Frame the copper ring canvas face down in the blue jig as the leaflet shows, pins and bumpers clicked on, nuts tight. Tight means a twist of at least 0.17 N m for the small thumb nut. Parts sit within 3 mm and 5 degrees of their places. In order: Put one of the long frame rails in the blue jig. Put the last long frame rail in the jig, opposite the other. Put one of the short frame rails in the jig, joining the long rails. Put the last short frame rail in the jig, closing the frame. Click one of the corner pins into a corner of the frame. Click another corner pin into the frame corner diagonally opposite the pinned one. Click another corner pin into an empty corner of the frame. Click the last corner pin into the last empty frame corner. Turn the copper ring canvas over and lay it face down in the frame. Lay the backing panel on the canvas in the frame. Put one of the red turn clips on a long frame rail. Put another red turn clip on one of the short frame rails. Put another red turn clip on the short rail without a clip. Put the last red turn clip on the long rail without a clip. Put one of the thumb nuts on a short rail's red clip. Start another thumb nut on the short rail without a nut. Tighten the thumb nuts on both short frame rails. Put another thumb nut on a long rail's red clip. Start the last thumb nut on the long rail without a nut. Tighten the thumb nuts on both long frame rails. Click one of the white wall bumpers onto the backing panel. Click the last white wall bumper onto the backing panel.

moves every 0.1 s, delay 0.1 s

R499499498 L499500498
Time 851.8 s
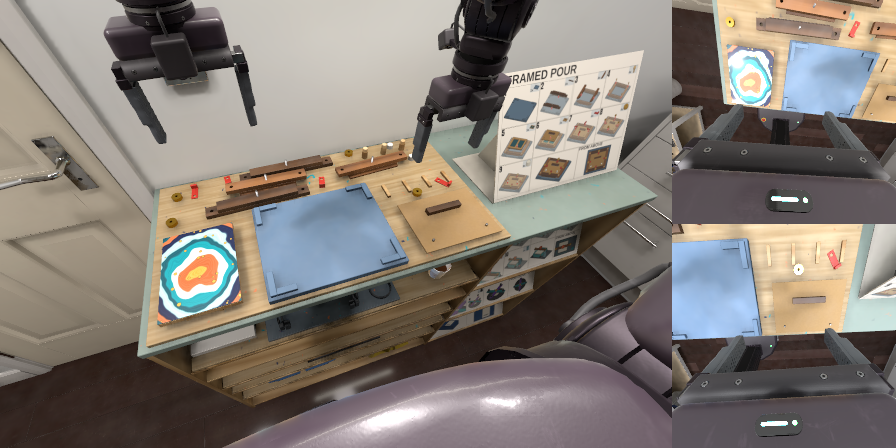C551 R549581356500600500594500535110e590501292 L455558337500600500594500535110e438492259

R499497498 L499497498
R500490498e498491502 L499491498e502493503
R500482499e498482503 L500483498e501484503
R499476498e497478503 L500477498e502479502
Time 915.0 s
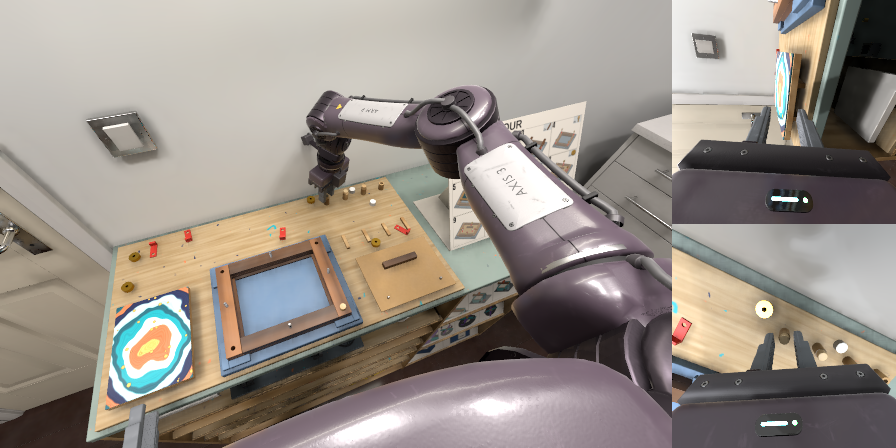C551 R492650394490599509564500577026e540554329 L417647263465516592505599485036e392588176

hold
hold
hold
hold
R502493499
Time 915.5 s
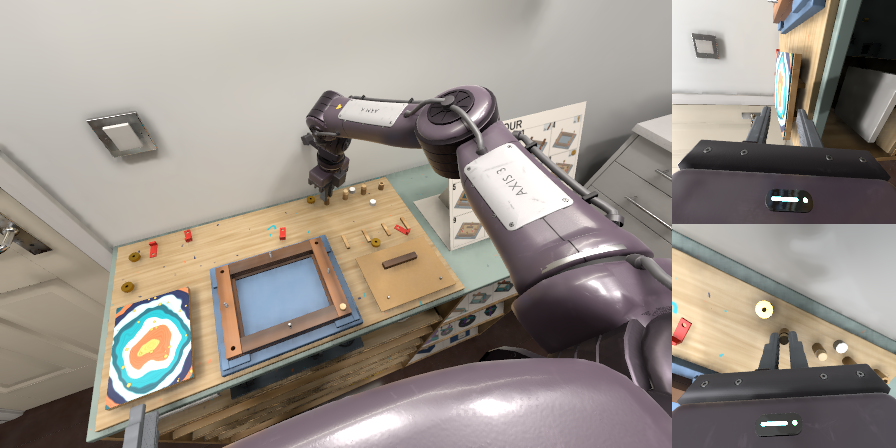C551 R492650394490599509564500577012e540554329 L417647263465516592505599485036e392588176

R502487499
R502484499
R501484498
R500477498e502485501
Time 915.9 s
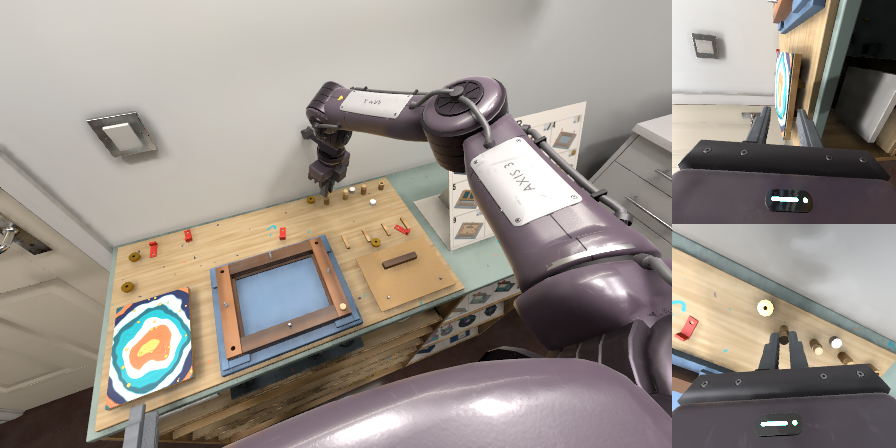C551 R493644394490599509564500577012e541551329 L417647263465516592505599485036e392588176

R499470496e504481500
R490471487e503482499
R480479476e500485498
R469489465
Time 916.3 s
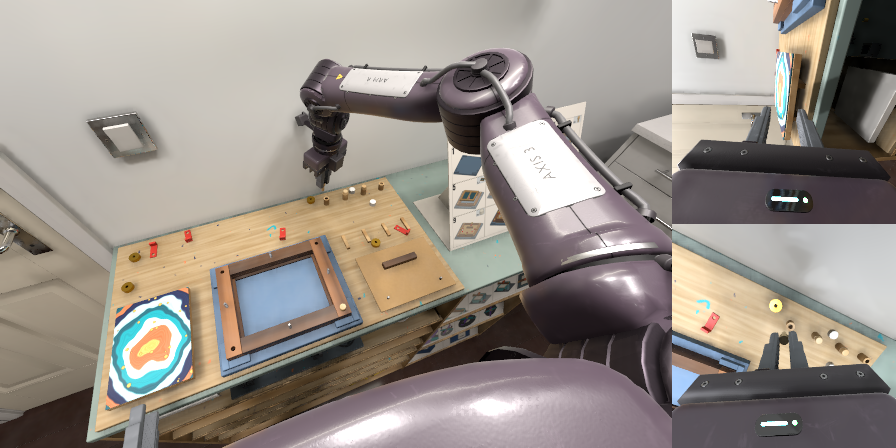C551 R489633390490599509564500577012e543544329 L417647263465516592505599485036e392588176

R462496459
R460499456
R461500455
R461500456
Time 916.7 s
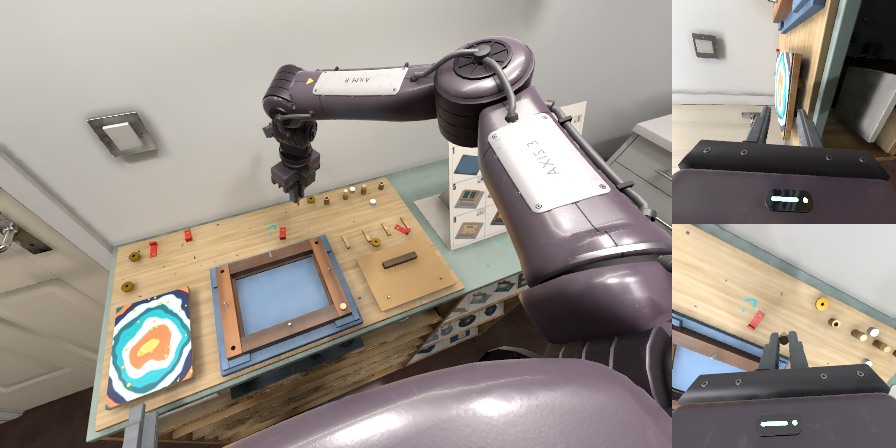C551 R473631373490599509564499577012e541541328 L417647264465516592505599485036e392588176

R461500456e475500495
R461500456e472498493
R460499456
R461499456
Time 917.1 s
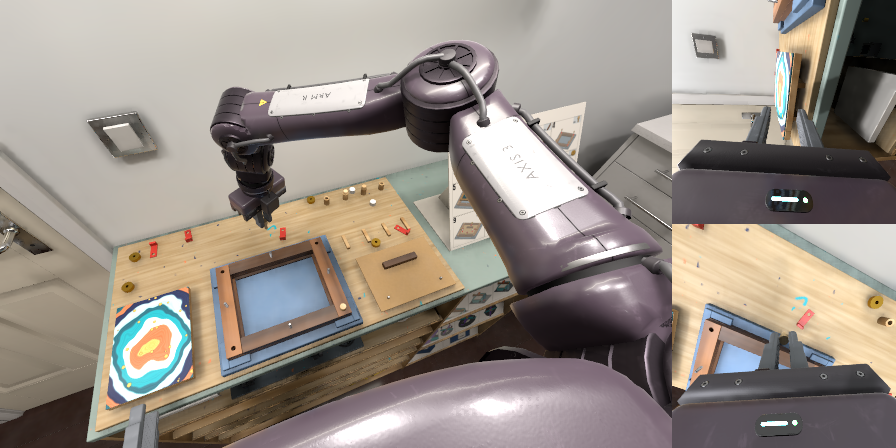C551 R455632354490599509564499577012e531541326 L417647264465516592505599485036e393588176

R462499457
R464500460
R469502464
R480508476
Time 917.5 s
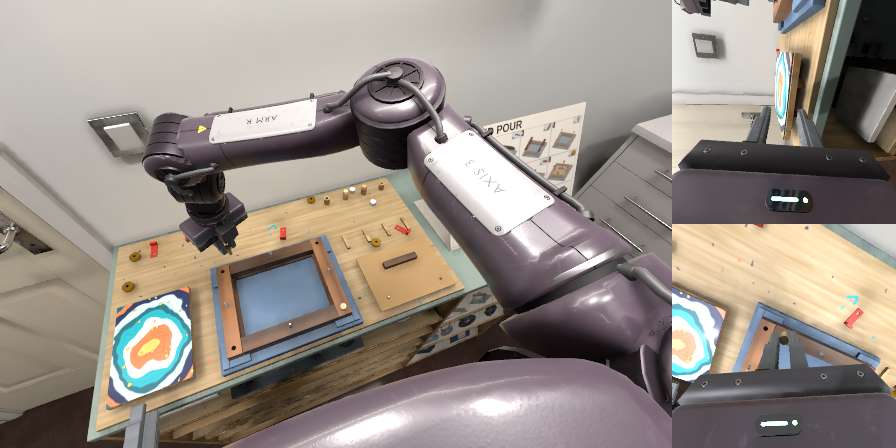C551 R438632336490599509564499577012e517543321 L417647264465516592505599485036e393588176

R491513489
R498510496
hold
hold
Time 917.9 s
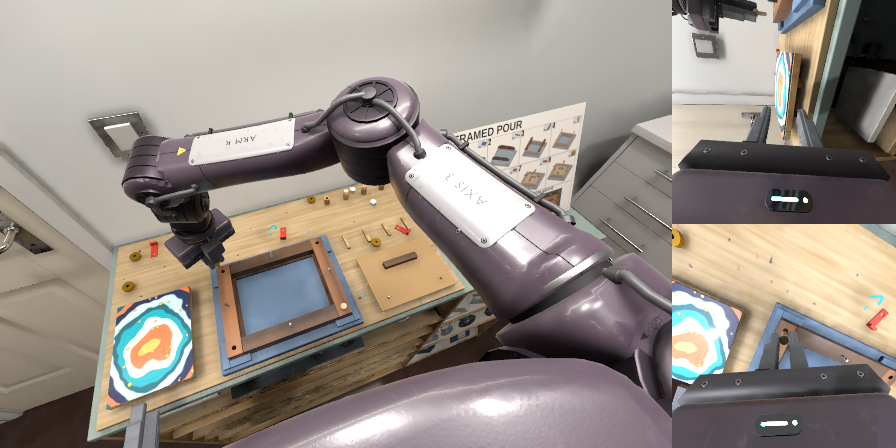C551 R433636331490599509564500577012e511546318 L417647264465516592505599485036e393588176

R502499499
R502500499e497498498
R503506500e498501499
R503511501e499506500
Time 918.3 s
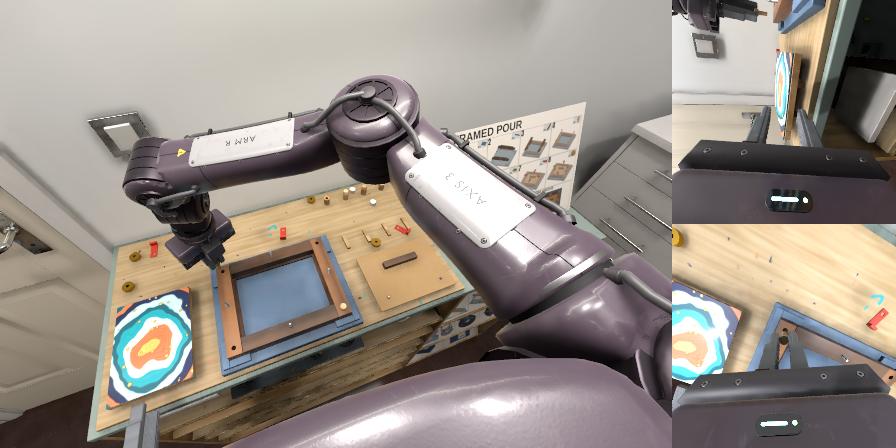C551 R434637331490599509564499577012e511546318 L417647264465516592505599485036e393588177

R503512501e499507500
R503509500
R501504499
R501501499
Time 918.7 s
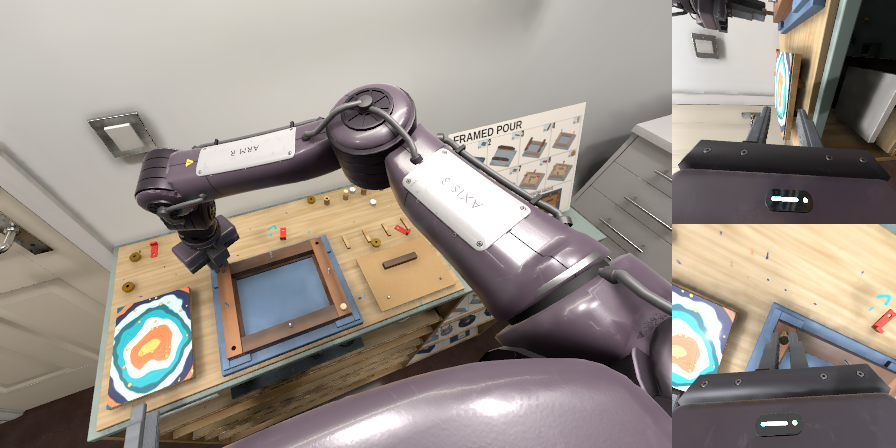C551 R434641331490599509564500577012e511548318 L417647264465516592505599485036e393588176

hold
hold
R501505499
R501510499500500500510
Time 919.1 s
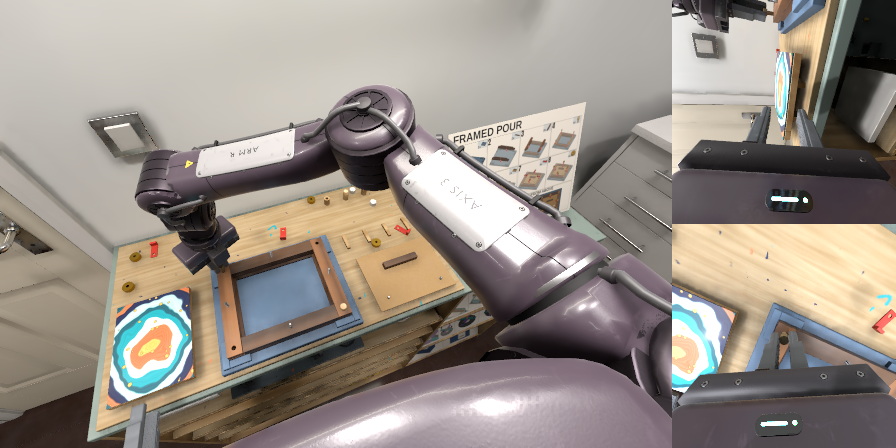C551 R434642331490599509564499577012e511549318 L417647264465516592505599485036e393588176

R501508500500500500508
R501504500
hold
hold
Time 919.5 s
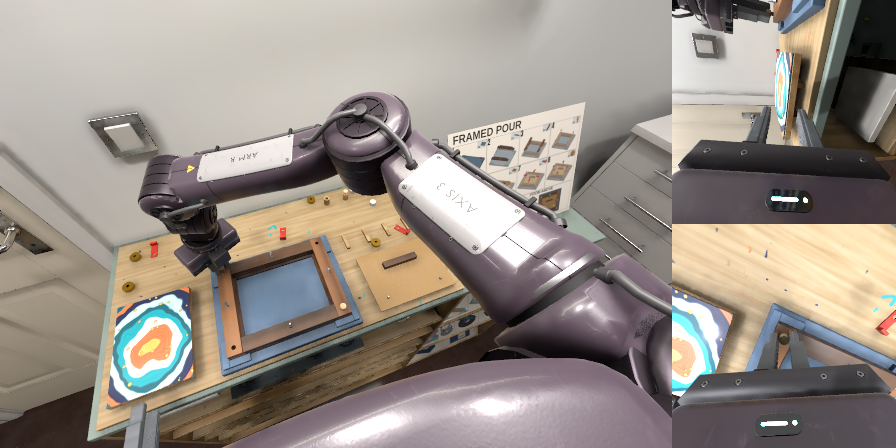C551 R434645332490599509564499577021e510550318 L417648264465516592505599485036e393588177

hold
R502497499
R502491498499500500500
R502486499498500498500
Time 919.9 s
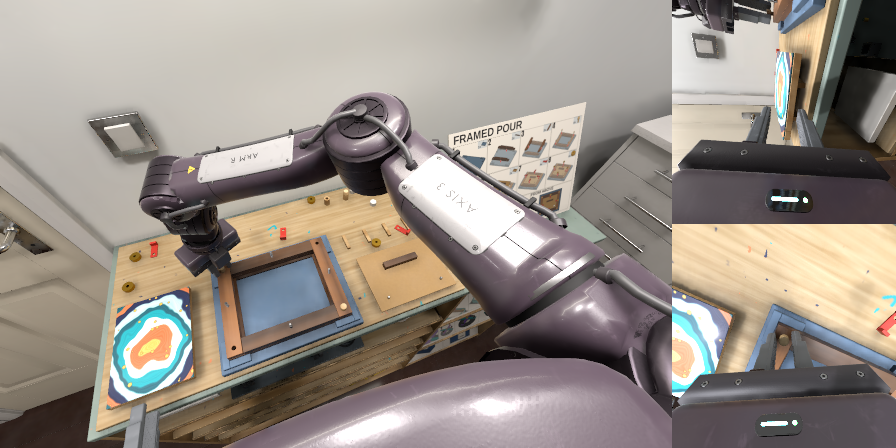C551 R434644332490599509564500577020e510550318 L417647264465516592505599485036e393588176

R502490499495500494500
R502496498493500491500
R501498498495500493500
R502499498498500498500
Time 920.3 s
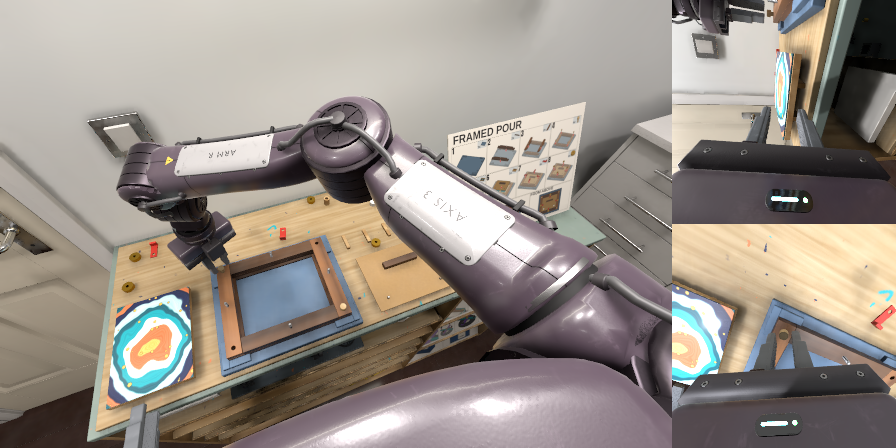C551 R434641331499600501564500577020e504549314 L417647264465516592505599485036e393588176

R503499499
R503499500500500500480
R502499499
hold
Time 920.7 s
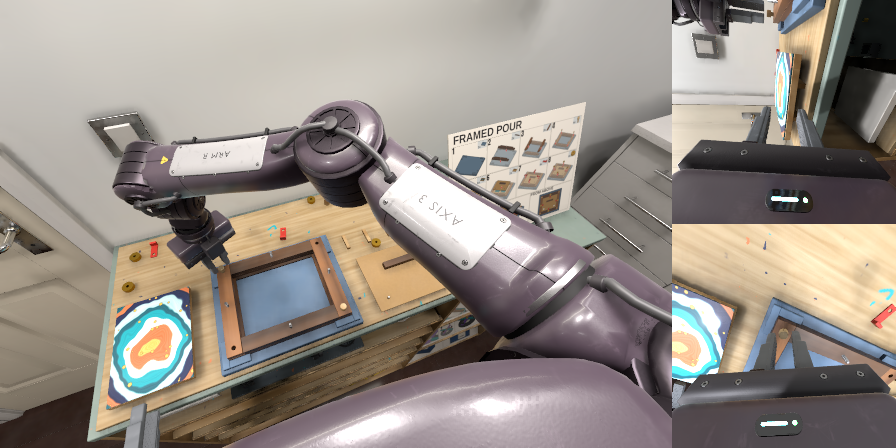C551 R434641331500600500564500577020e503550312 L417647264465516592505599485036e393588176

hold
hold
hold
hold
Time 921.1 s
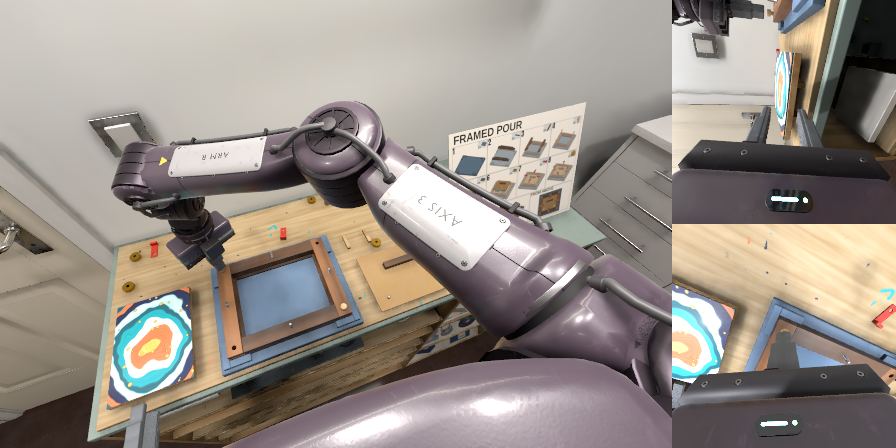C551 R434641331501600500564500577000e503550312 L417647264465516592505599485036e393588177

R502503499
R502508499
R501509499
R501509500
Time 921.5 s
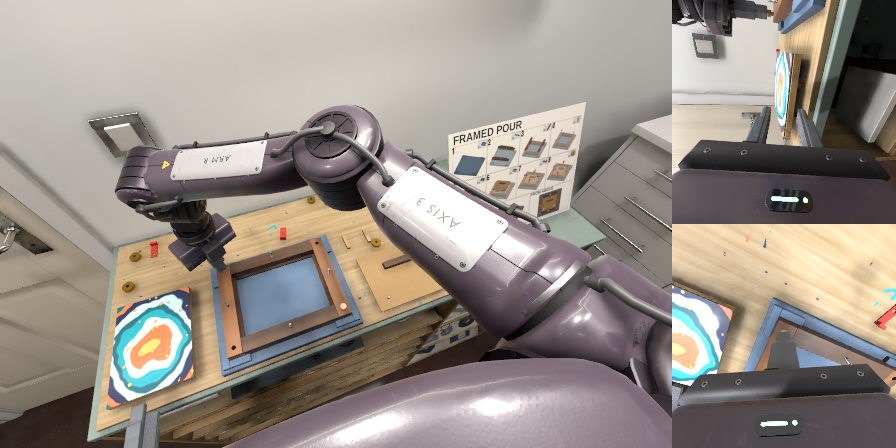C551 R434643331500600500564500577000e502551312 L417647264465516592505599485036e393588177

R502513500
R502515500
hold
R502510500
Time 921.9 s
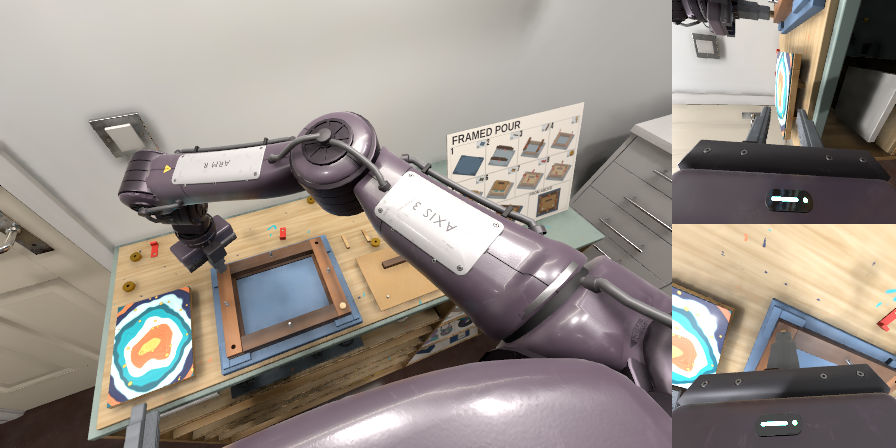C551 R433644332500600500564500577000e501552313 L417648264465516592505599485036e392589178

R502503500
R502494500
R502486500
R502481498
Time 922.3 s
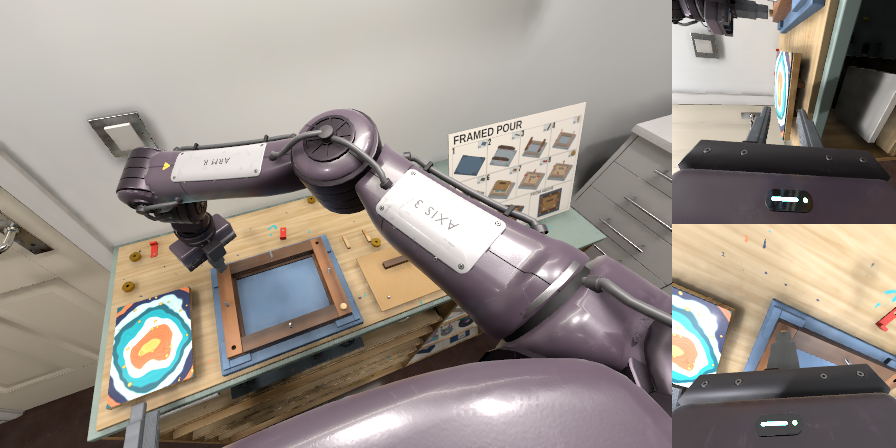C551 R434643331501600500564500577000e502552312 L417648264465516592506599485036e393588176

R502486497
hold
hold
hold
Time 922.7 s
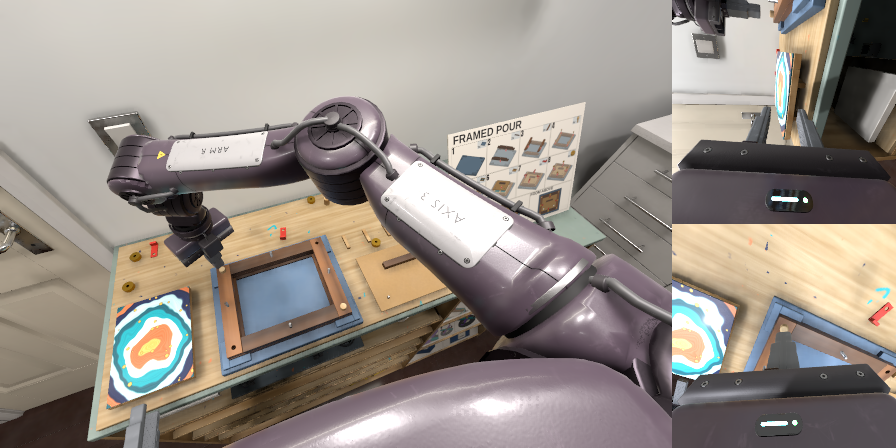C551 R434638331500600500564500577000e503549313 L417647264465516592505599485036e393588177

hold
hold
hold
R503498499
hold
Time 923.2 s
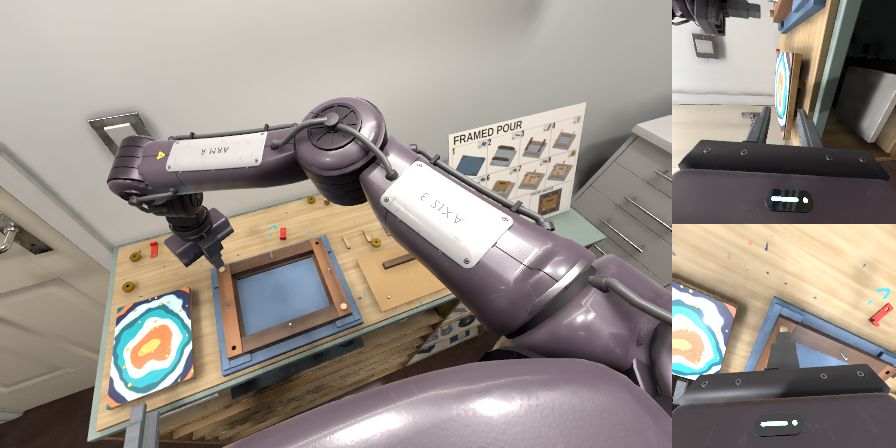C551 R434639331500600500564500577000e503549313 L417647264465516592505599485036e393588176

hold
hold
R504487502e502489501
R509477506500500501526e508478504
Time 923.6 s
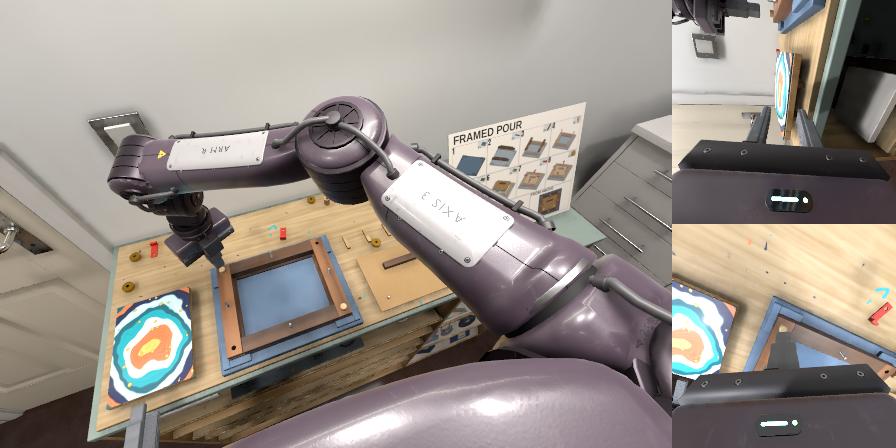C551 R435638331500600500564500577000e503549313 L417647264465516592505599485036e393588176

R523482520501500501500e522480513
R537493532501500502500e532489520
R545498540501500502500
R546499541501500502500
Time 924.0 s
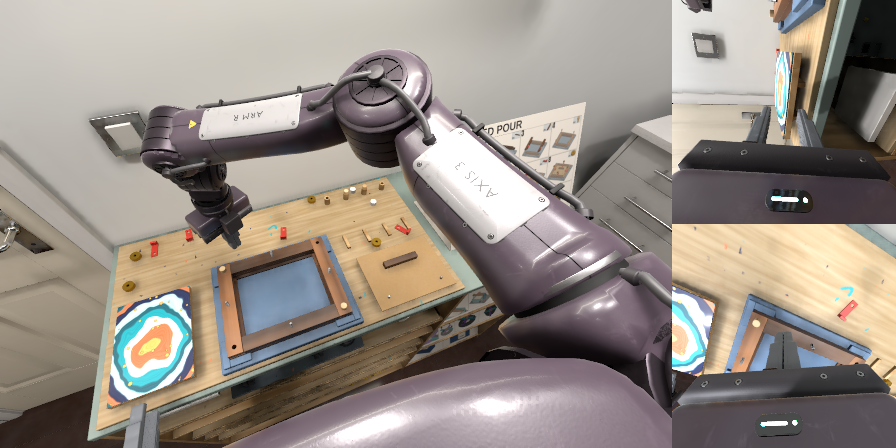C551 R446631342498600502564500577007e513540319 L417647264465516592505599485036e393588177

R545499541502500502500
R545499540502500502500
R545499540502500501500e532495508
R546499540502500502500
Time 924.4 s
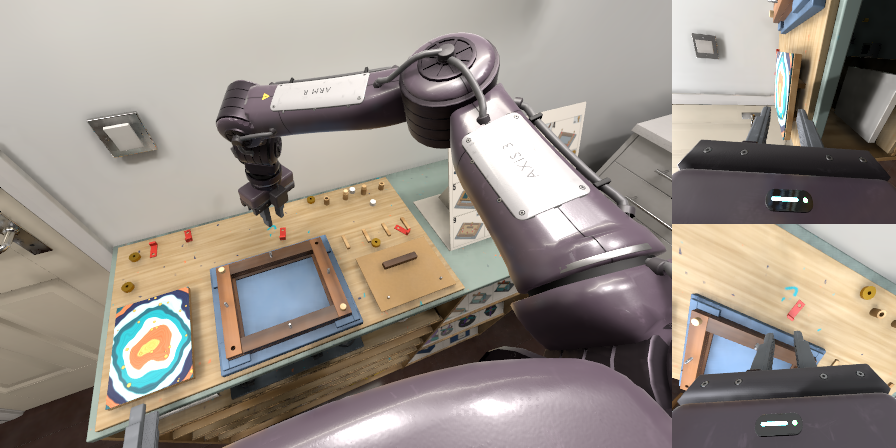C551 R465632360495600504564500577026e531539326 L417647264465516592505599485036e393588176

R545499541
R546500541501500502500
R545499540502500502500
R545499540502500502500
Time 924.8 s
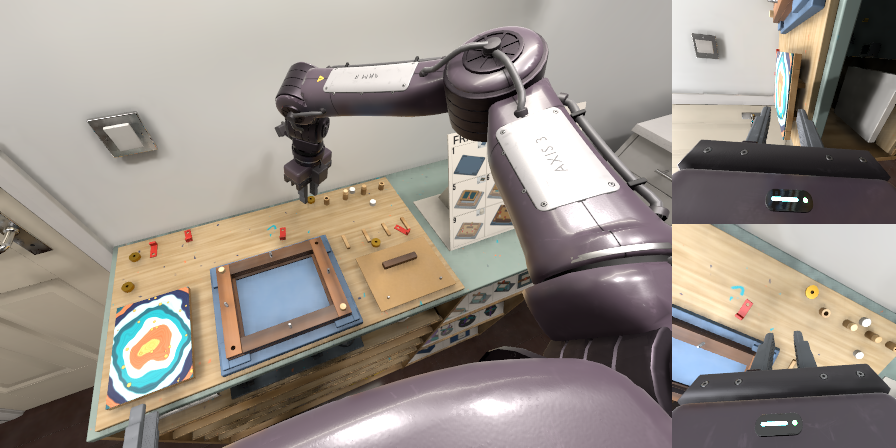C551 R485631379492600506564500577026e543539328 L417647264465516592505599485036e392588176

R545500540502500502500e511502501
R542501538e506506501
R532508528502500501500e500515502
R521518517e499521503
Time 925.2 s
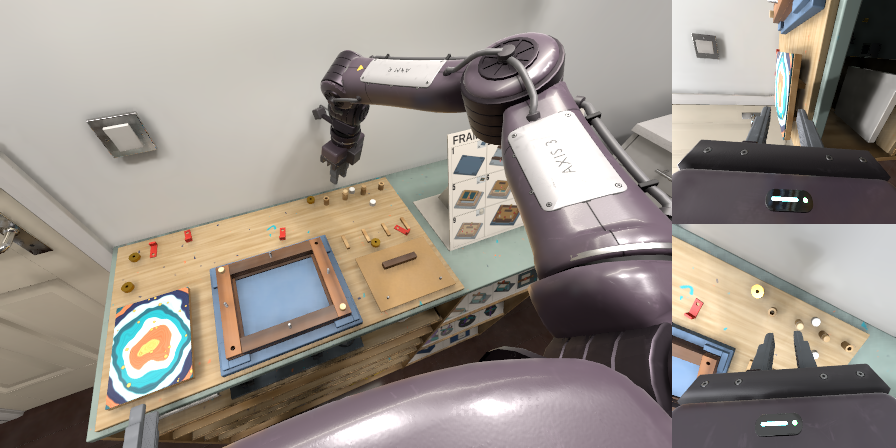C551 R503632396490599508563500577026e549540329 L417647264465516592505599485036e392588176

R510522508e494519502
R503522502
R501514499
hold
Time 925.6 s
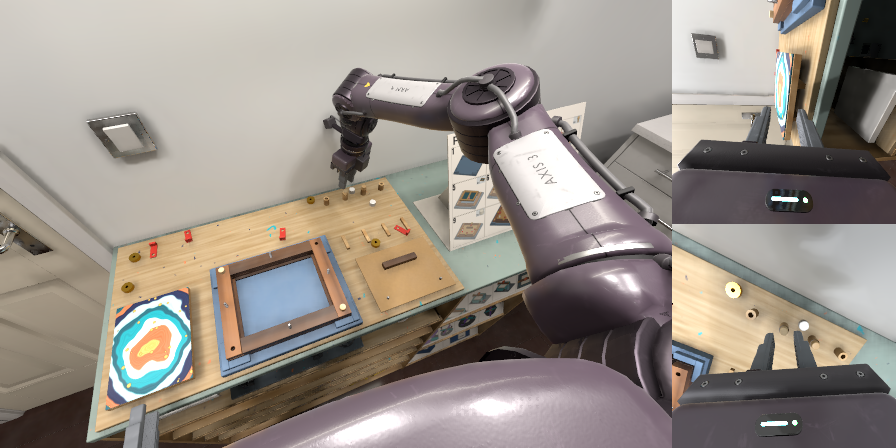C551 R507642399490599508563500577026e549548330 L417647263465516592505599485036e392588176

hold
hold
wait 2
R500500498
hold
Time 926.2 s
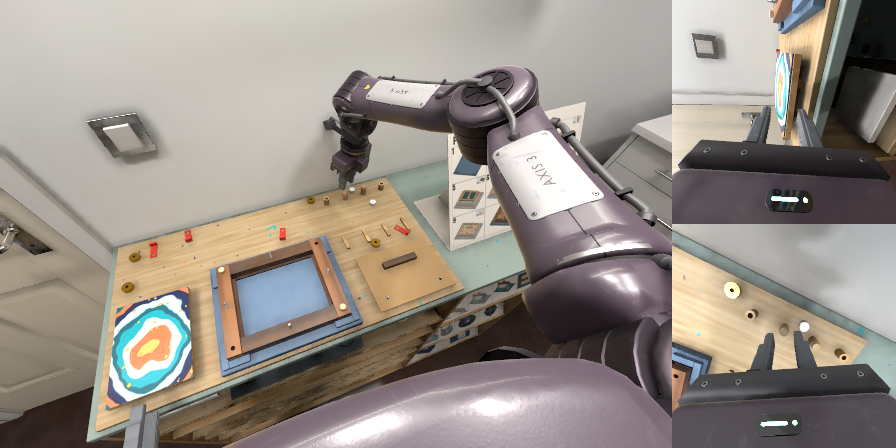C551 R507642399490599509563500577026e549549330 L417647263465516592505599485036e392588176

R500499498
hold
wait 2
R501508499
R502516500
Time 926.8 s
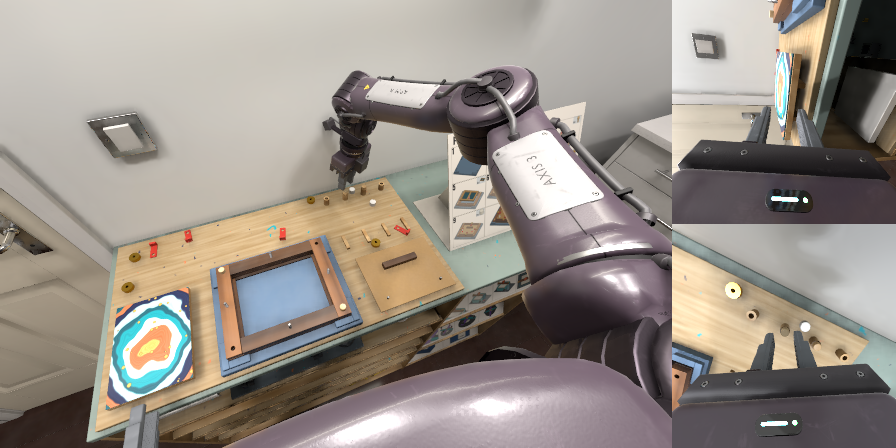C551 R506642399490599509563500577026e549549330 L417647263465516592505599485036e392588176

R502517499
R501514499
R501508499
hold
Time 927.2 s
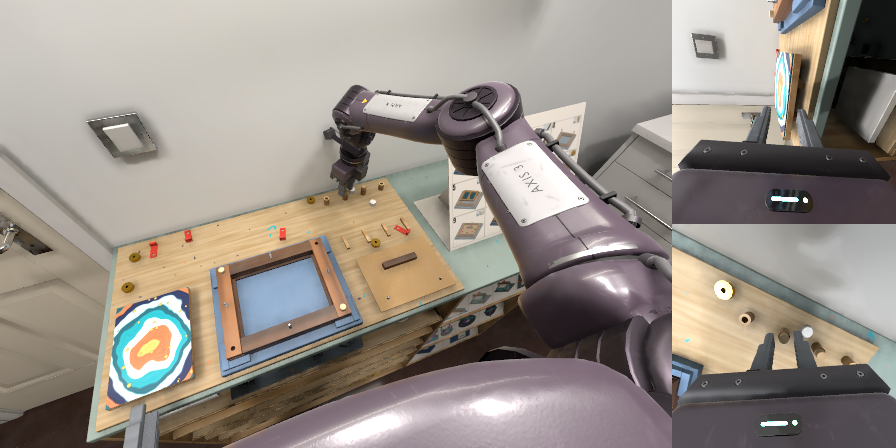C551 R507650399490599509563500577026e547553330 L417647263465516592505599485036e392588176

hold
R501499499500500500474
R501499499
hold
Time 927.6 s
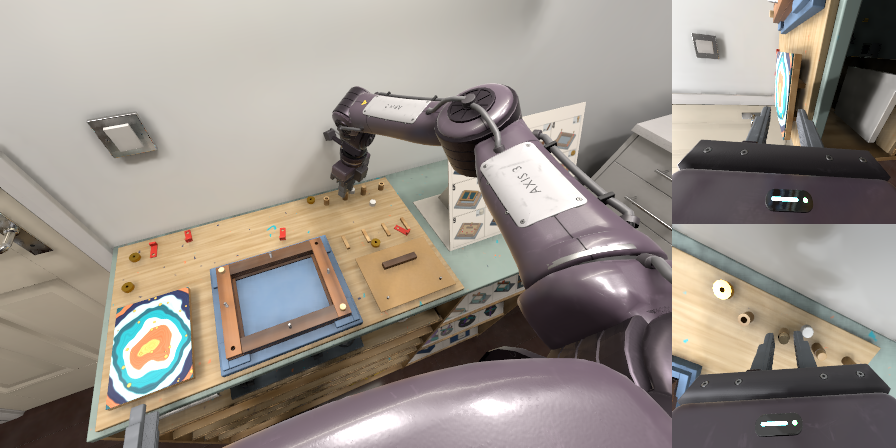C551 R507650399490599509563500577026e546554330 L417647263465516592505599485036e392588176

hold
hold
hold
hold
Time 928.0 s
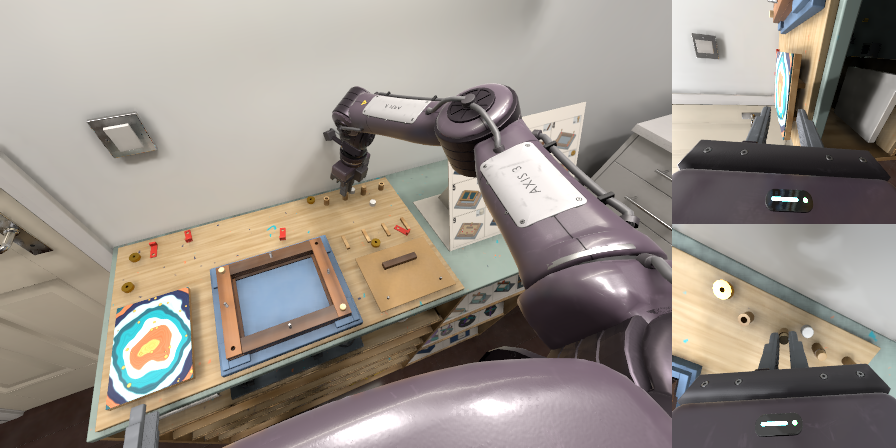C551 R507650399490599509563500577012e546554330 L417647263465516592505599485036e392588176

hold
R501493498
R501487498
R501485499
R501484499
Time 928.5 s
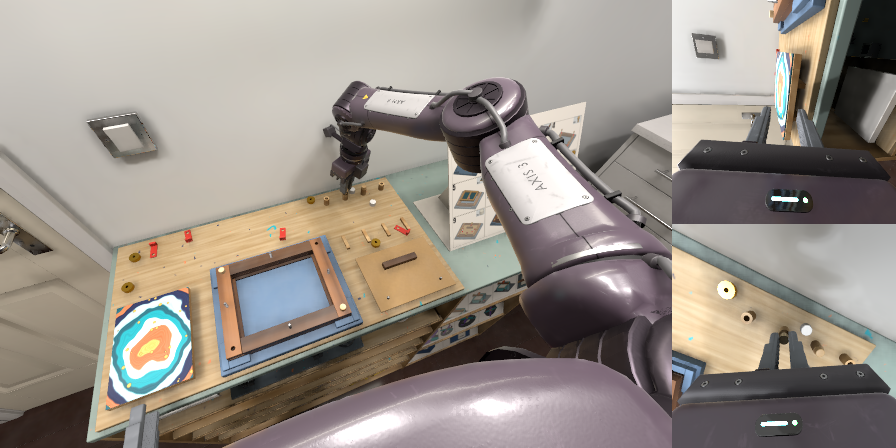C551 R507646399490599509563500577012e547552330 L417647263465516592505599485036e392588176

R501477498
R499471495
R494471485500499500500
R487478472500498500500e516479497
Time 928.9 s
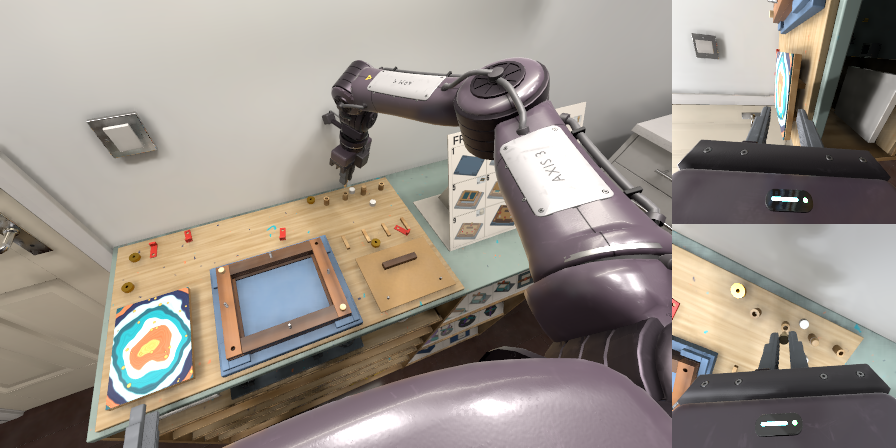C551 R506636398490599509563500577012e550546330 L417647263465516592505599485036e392588176

R480488459500496500500
R476495450499495500500
R474499447499495500500
R473500447500496500500
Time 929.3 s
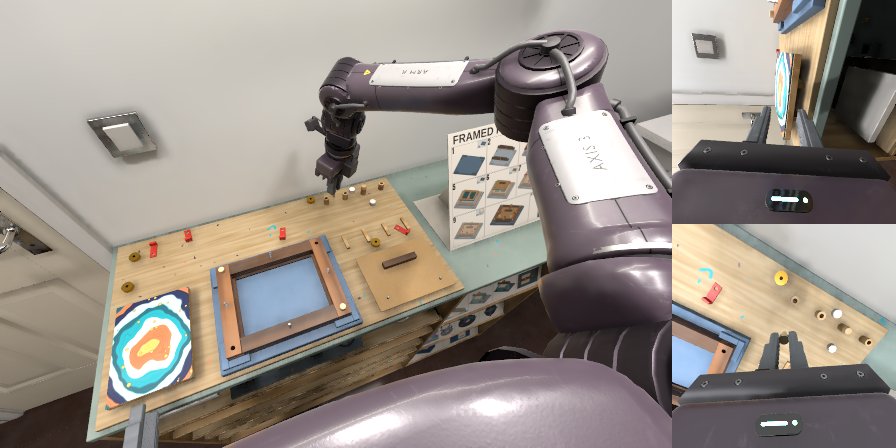C551 R496631380489599508559499581012e558539329 L417647264465516592505599485036e392588176

R473500447500496500500e498498500
R474499447499495500500e494496500
R473499447499495501500e490496500
R473500447500495500500e486500501
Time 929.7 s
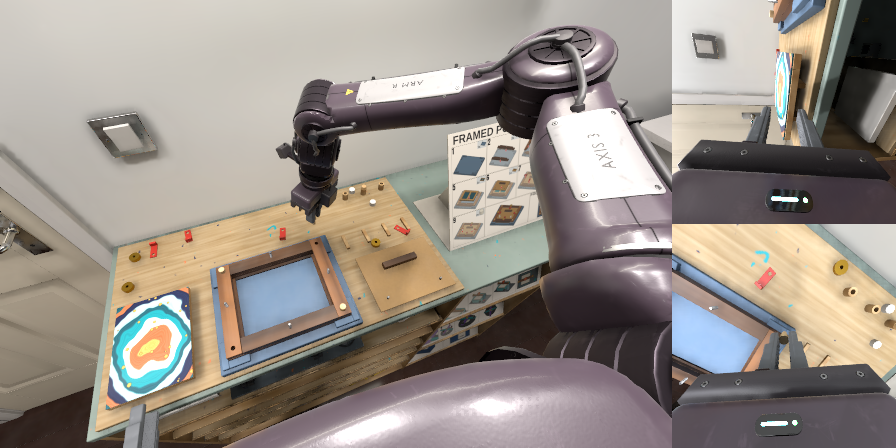C551 R484631357489599508553499585012e559538328 L417647264465516592505599485036e392588176

R474500447500495500500e480500501
R474500447499495500500
R473499447499495500500
R474500447500495500500
